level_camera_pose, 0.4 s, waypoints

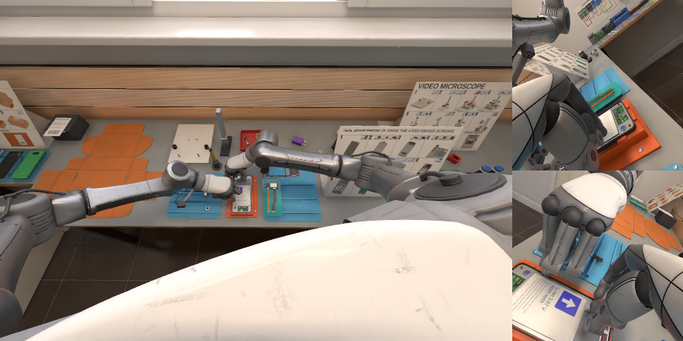R -82 705 352, -5 98 -17, -100 -5 1, 0, tips 18 40 121, 19 60 121, 7 47 79, -11 44 70. L -90 695 271, 31 95 -1, -95 31 0, 0, tips 23 -48 87, 19 -52 134, 6 -47 80, -11 -44 71. Base. Head -18 60. Camera 744, 0 87 50, 100 0 0
R480676338495598483400495501000t500500500i500500500m500500500r500500500 L478674318531595499405531500000t500500500i500500500m500500500r500500500 B500500500 E500500

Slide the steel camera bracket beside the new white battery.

R479678338495598483400495502003t499497502i499504503m500500502r500500501 L478675318i499499500 E501500
